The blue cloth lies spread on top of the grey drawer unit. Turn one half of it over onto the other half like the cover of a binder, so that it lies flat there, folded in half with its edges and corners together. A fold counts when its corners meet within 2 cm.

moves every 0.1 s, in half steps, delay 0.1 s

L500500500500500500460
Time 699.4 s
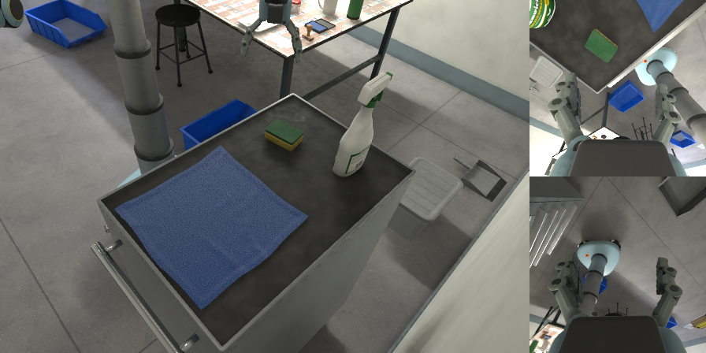C547 R340638412500600501400500502104e342607486 L515611451500600501400500502104e546559524

L489500491497498501460
L473500479495496504460
L451500458490490508460
L434502443486486510460
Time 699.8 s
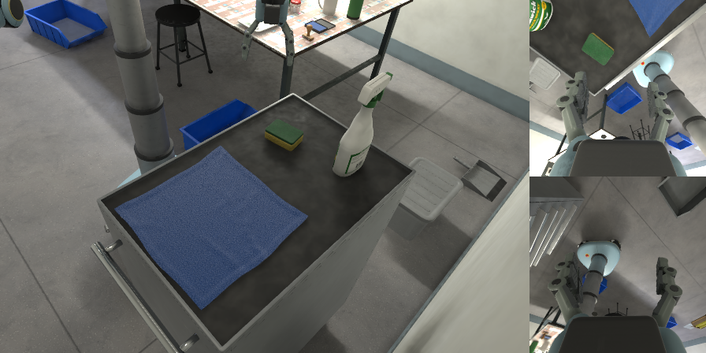C547 R340638412500600501400500502104e342607486 L511611448498600498400498500079e543566522

L423506434484482514464
L421508434484480514500
L422508436484478514500
L426508438486476515500
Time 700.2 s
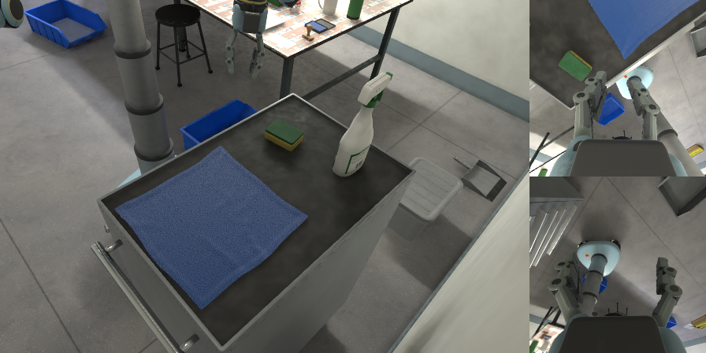C547 R340638412500600501400500502104e342607486 L496612435490599487401488488036e526590511

L427508436488476516500
L427508436489474514500
L425508435492474514500
L425510435493474512500
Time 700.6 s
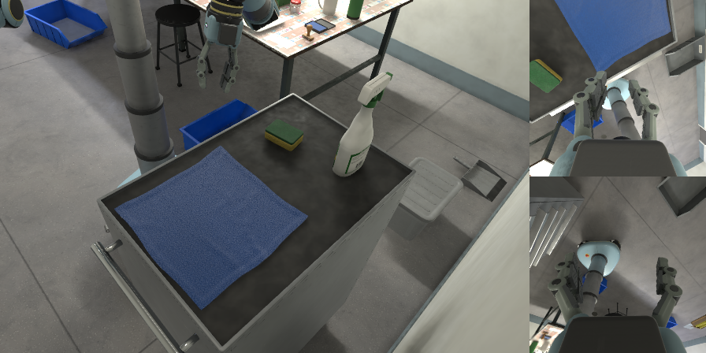C547 R340638412500600501400500502104e342607486 L481614422483596477407477472036e507603500

R499498502 L425510435496474510500
L425510435502474508500
L425510435505474508500
L425510435507474504500
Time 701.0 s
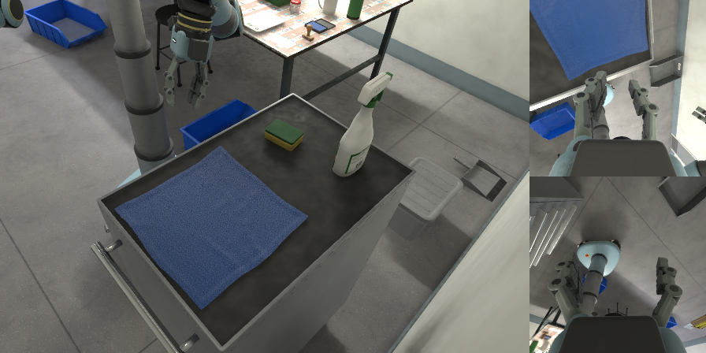C547 R340638412500600501400500502104e342607486 L466616409480595474415470456036e484607490

L426510433506476501500
L426510433506478501500
L425510435506478501500
L425510435506480501500
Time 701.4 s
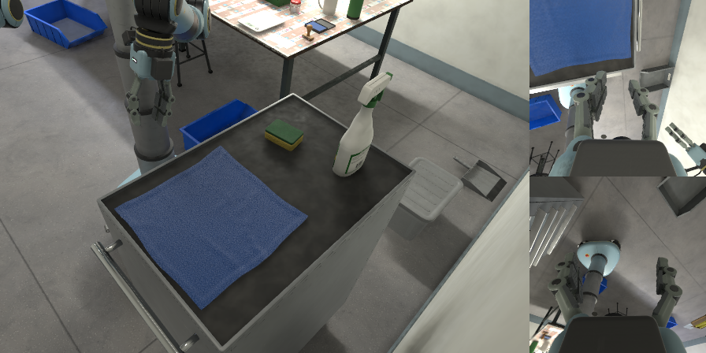C547 R340638412500600501400500502104e342607486 L450618395482596477424472441036e464603479

L434508440504484500500
L446506450503488499500
L466502467
L485500486
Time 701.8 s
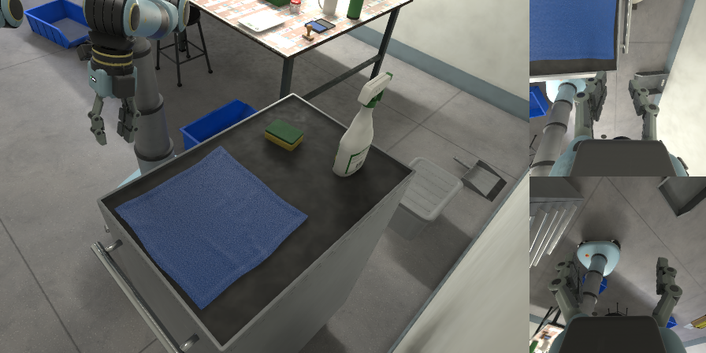C547 R340638412500600501400500502104e342607486 L437620384484597479431474433036e452594470

hold
hold
hold
hold
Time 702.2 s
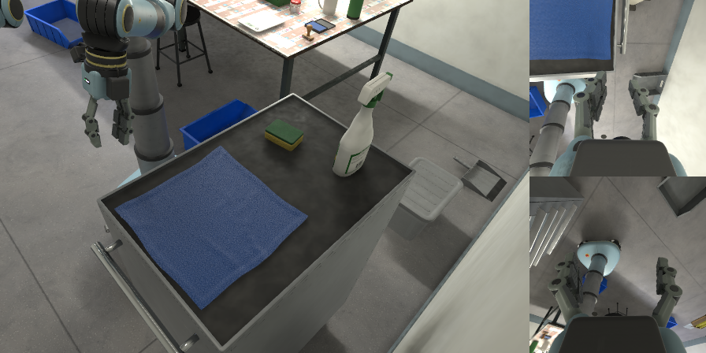C547 R340638412500600501400500502104e342607486 L436620383485596478431474433036e451593469

R500500500
R500508500e500508500 L502508501e501506498
R501520503e500520500 L502520501e501520498
R501534503e500536500 L502534501e501534498
R500544500e500544500 L500544500e500544500
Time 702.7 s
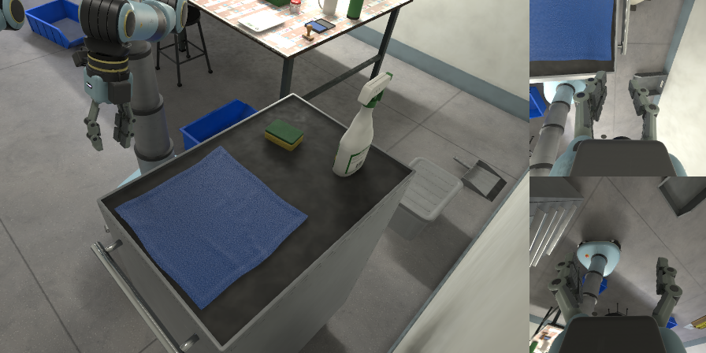C547 R340641412500600501400500502104e342608486 L436623383485596478431474433036e451594469

R500554500e501548503 L500554500e502548501
R500554500e501546503 L500554500e501548503
R501548503e501546503 L499548502e500544500
R500542500e500544500 L499542502500498500500e500544500
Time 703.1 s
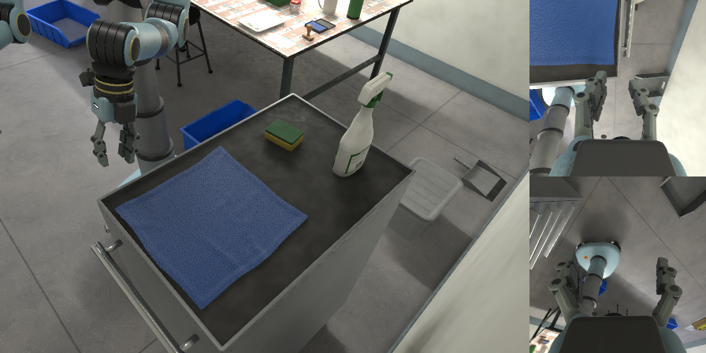C547 R340652412500600501400500502104e342618487 L436634383485596478431474433036e451604470

R499542502e500544500 L499542502e500544500
R500540500e500544500 L500540500e501542498
R502542501e500544500 L500542500e501544498
R502542501e500544500 L502542501e501544498
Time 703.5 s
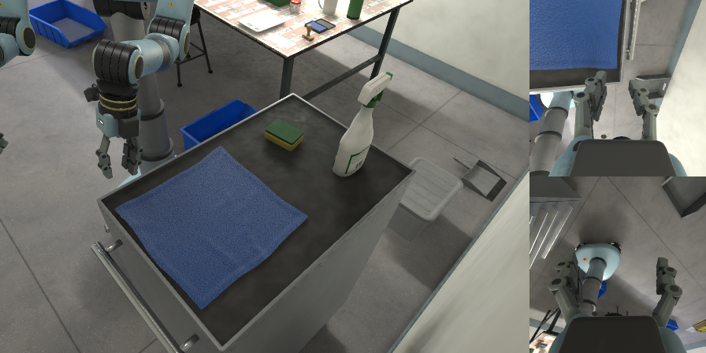C547 R340661412500600501400500502104e342627487 L436642383485596478431474432036e451613470

R499544502e500544500 L501544503e500544500
R499540502e498542499 L499538502e501542498
R500540500e500542500 L499538502e501542498
R500538500e501542498 L500538500e501542498
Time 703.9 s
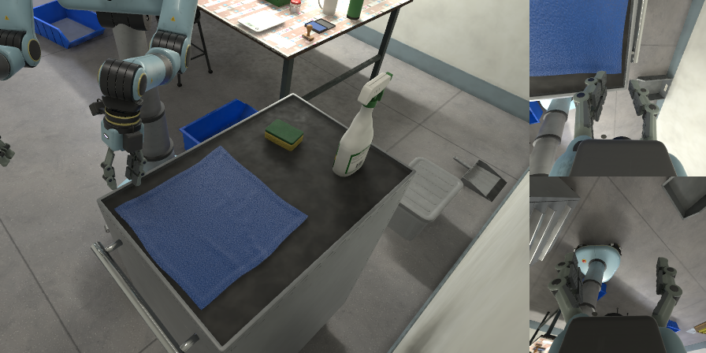C547 R340670412500600501400500502104e342636487 L436651383485596478431474432036e451622470

R500536500e499542497 L502536501e501542498
R500524500e500538496 L500524500e500536496
L500510500
hold
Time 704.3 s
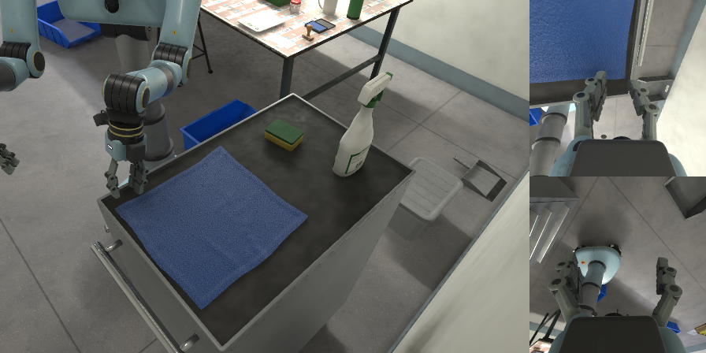C547 R340676412500600501400500502104e342644486 L436658383485596478431474432036e451630469

hold
hold
hold
L500510500508500495500
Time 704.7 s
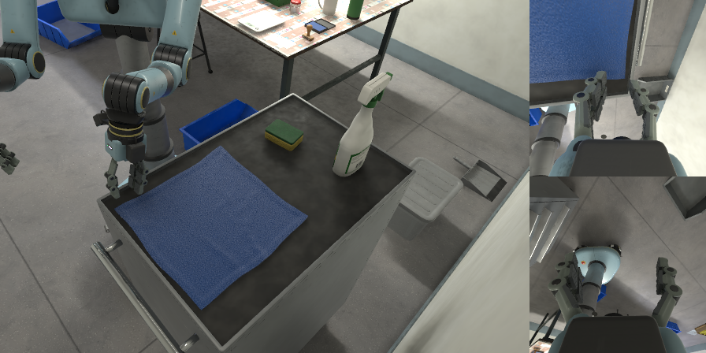C547 R340676412500600501400500502104e342645486 L436658383485596478431474432036e451631469

L499520497515500491500
L497532493521500485500
L498538492525500482500
L499534494522500483500
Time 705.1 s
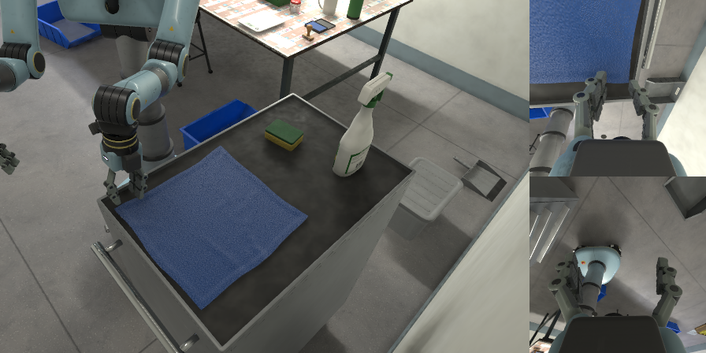C547 R340676412500600501400500502104e342645486 L436663382492599490430487430036e449626465

L499524497517500487500
hold
L499502502502500497500
hold
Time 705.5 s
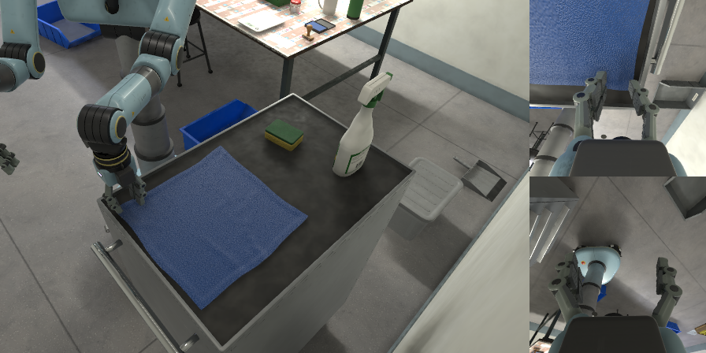C547 R340676412500600501400500502104e342645486 L436667381500600500429500429036e448617459

hold
hold
L501504498
L501508498
L500510500
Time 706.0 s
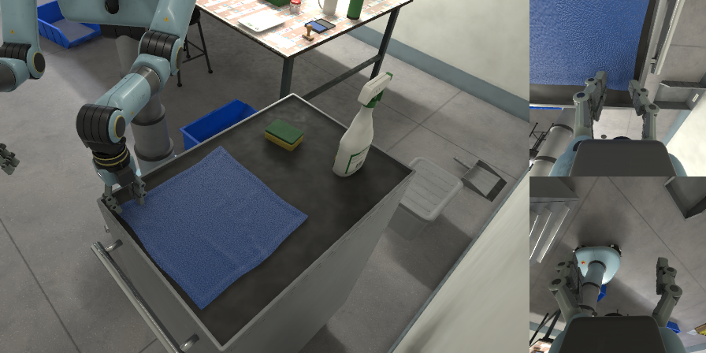C547 R340676412500600501400500502104e342645486 L436667381500600500429500429036e447617459

L501510503
L501510503
L500512500
L500512500
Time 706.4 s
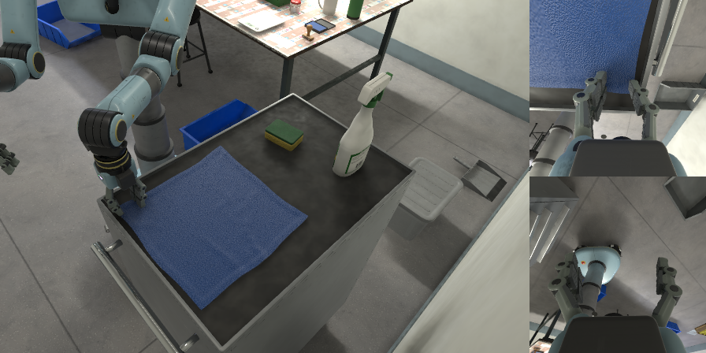C547 R340676412500600501400500502104e342645486 L436670381500600500429500429036e448617459

L500512500
L500500500
hold
hold
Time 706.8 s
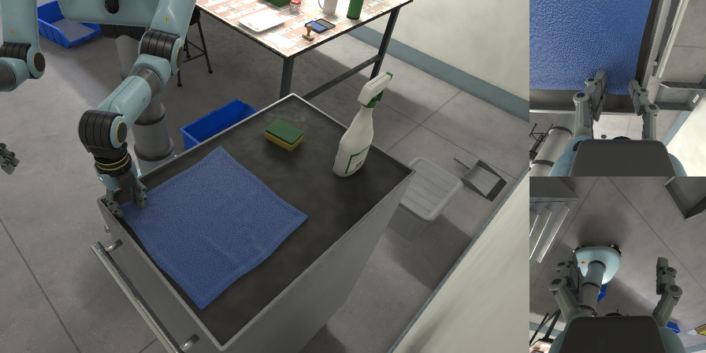C547 R340676412500600501400500502104e342645486 L436670381500600500429500429036e448617459

hold
L501500503
hold
L501502503
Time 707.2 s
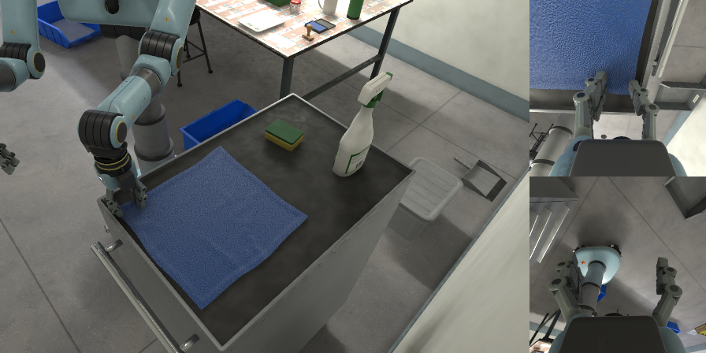C547 R340676412500600501400500502104e342645486 L436670381500600500429500429036e448617459

L502504504
L504506505500500500491
L507506507
L508506510502500501490
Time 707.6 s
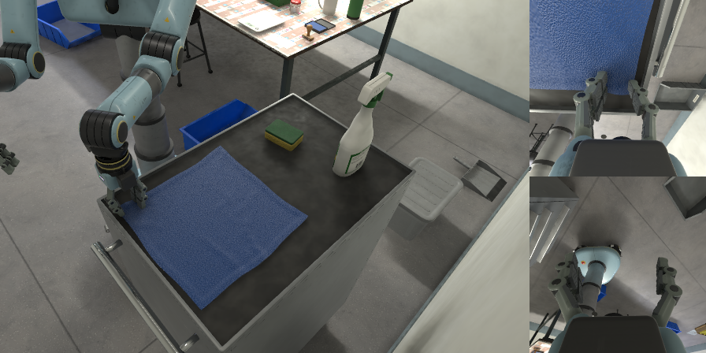C547 R340676412500600501400500502104e342645486 L436670382500600500429500429030e448618460

L508506510502500501490
L508506510500500500490
L506506509500500500491
L504506505500500500493
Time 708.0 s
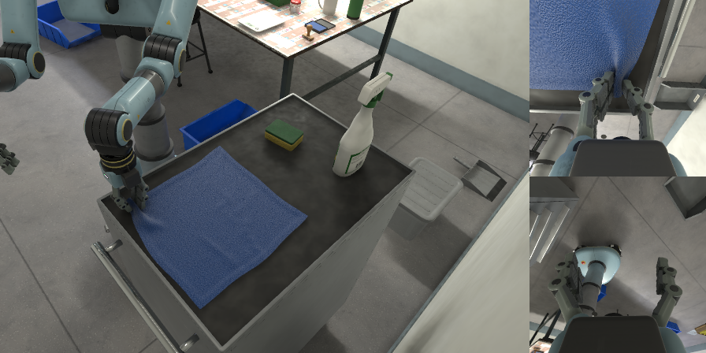C547 R340676412500600501400500502104e342645486 L438670383500600500429500429012e448620461

L502506504502500501495
hold
hold
L504488505493502503500
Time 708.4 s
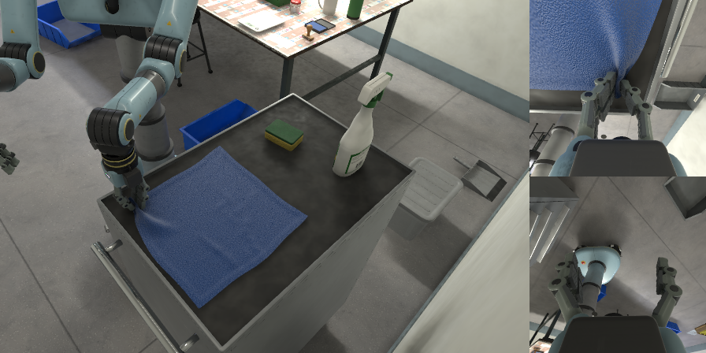C547 R340676412500600501400500502104e342645486 L438671383500600500429500429006e449621462

L510468511487504506500
L520448522482508510500
L528436531477512511500
L533434537474514512500
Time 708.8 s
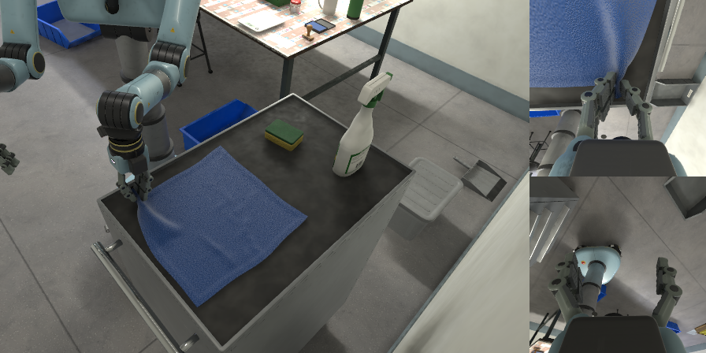C547 R340676412500600501400500502104e342645486 L441663386495599491427490433006e450627466

L536438541474514512500
L539442543475516510500
L542446547476516509500
L546450552477516507500
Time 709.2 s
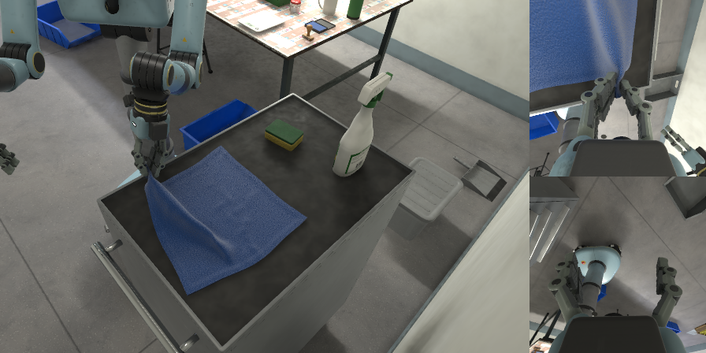C547 R340676412500600501400500502104e341645486 L448651394485595473422472444006e457638475

L551458555478518505500
L555474560483520501500
L559494565489520498500
L559516565496518495490
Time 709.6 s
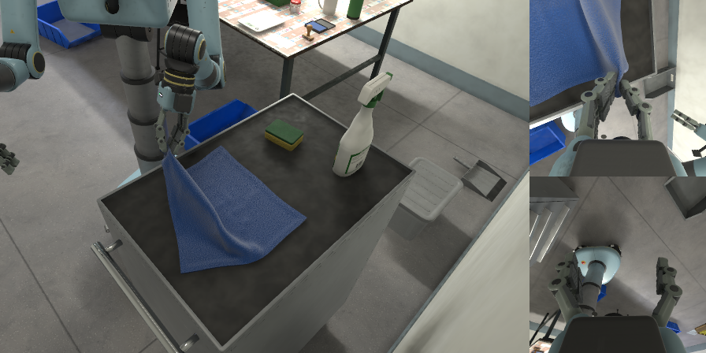C547 R340676412500600501400500502104e341645486 L459644406479590462417464459006e473645485

L555534562499516494500
L551548555501514494500
L545552549501512494500
L535546538501510494500
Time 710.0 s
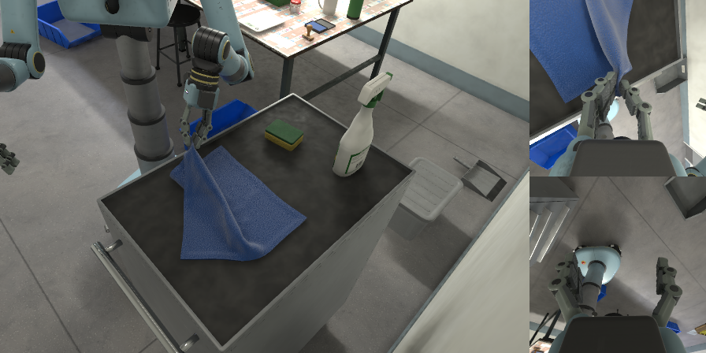C547 R340676412500600501400500502104e341645486 L470652417479591463411467468005e492647499

L524534529
L514518516501504498500
L505506508
hold
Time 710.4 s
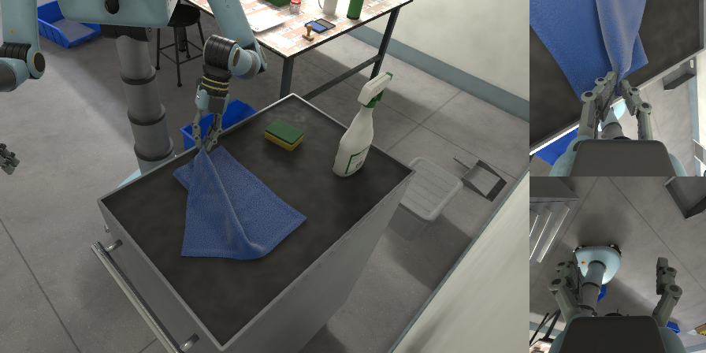C547 R340676412500600501400500502104e341645486 L475658422480591465409469472005e501647508

hold
hold
L511508509
L521518520501500498500
L528528527503500499500
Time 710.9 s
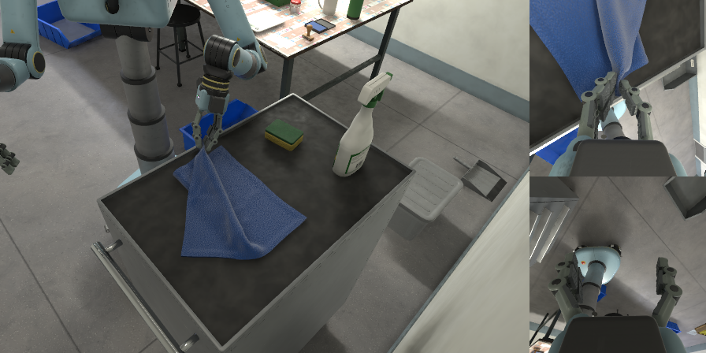C547 R340676412500600501400500502104e342645486 L475658423480591465409469472005e503646509

L526530526503500499500
L519528519
L512520512501500498531
hold
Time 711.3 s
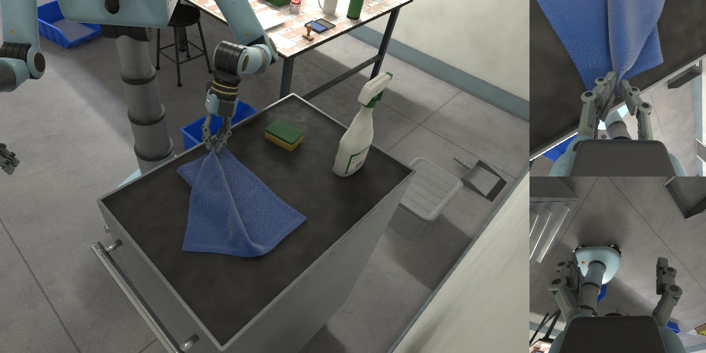C547 R340676412500600501400500502104e342645486 L480664428480592466409470471005e510644517

L502502501
hold
hold
hold
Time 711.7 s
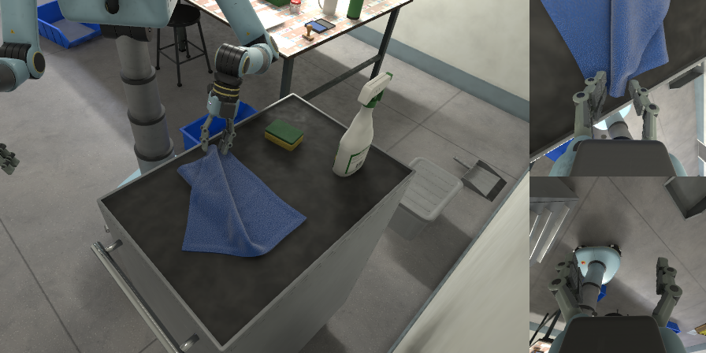C547 R340676412500600501400500502104e341645486 L481666428481592466409471471036e511644518

L501498503
L502486504
L505474503
L504462493501502498500
L502458478504504493500
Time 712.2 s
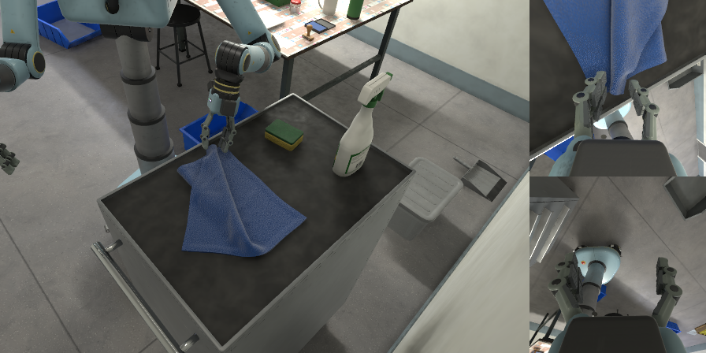C547 R340676412500600501400500502104e342645486 L481663429481592466409471471036e512642517

L497458449505506489500
L494462421504508486500
L494470407503510483500
L493478404503512483500
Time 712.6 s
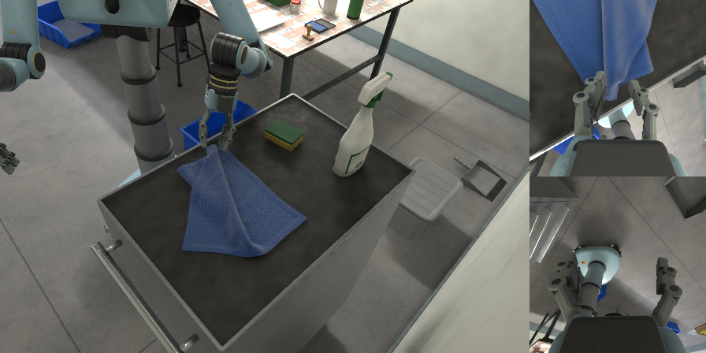C547 R340676412500600501400500502104e342645486 L481655419485594469406477474036e503644502

L493486404502514482500
L494490403500514481500
L495494401500514481500
L495498401497514482500
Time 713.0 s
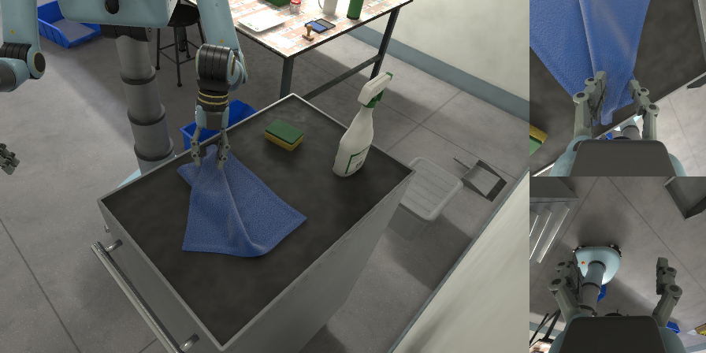C547 R340676412500600501400500502104e342645486 L480652399493596473402488483036e486639482

L494500403497516482500
L494502403497516482500
L494504400494514482500
L495508401493512481500
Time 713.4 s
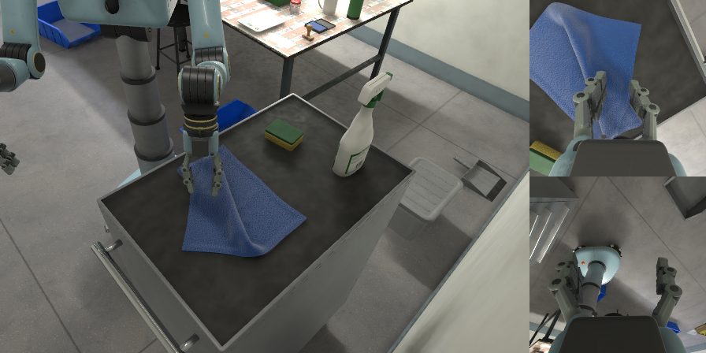C547 R340676412500600501400500502104e342645486 L479652379501596473400500494036e476629467

L495510405492510483500
L495512412493510484500
L496512427494506487500
L497510444495504490500
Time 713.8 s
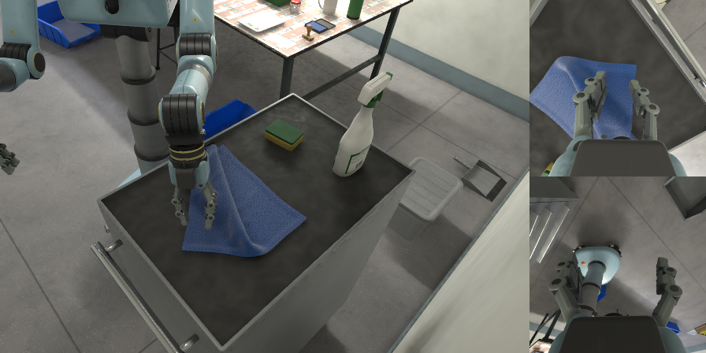C547 R340676412500600501400500502104e342645486 L478655360509595470401510502036e469613456

L497506470494502494500
L499500490
hold
hold
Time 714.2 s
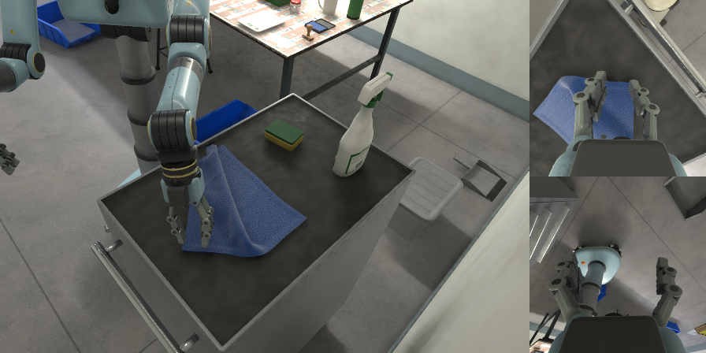C547 R340676412500600501400500502104e342645486 L478656352513594467401515503036e467602451

L499512509502500501500
L497524520503500502500
L495536527506500501500
L495542530506500501500
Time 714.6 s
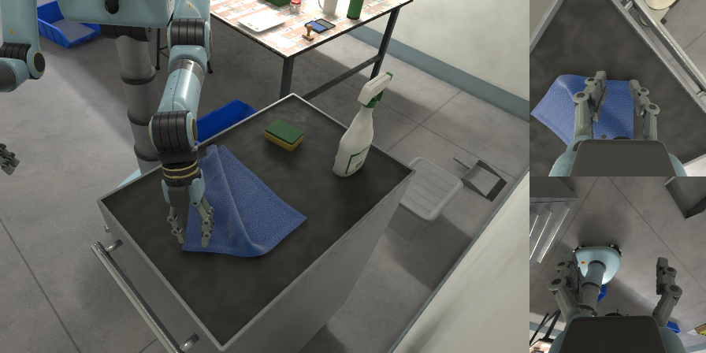C547 R340676412500600501400500502104e342645486 L478658354512594468401514504036e468605452

L495540523
L498534515503500502500
L499518506
hold
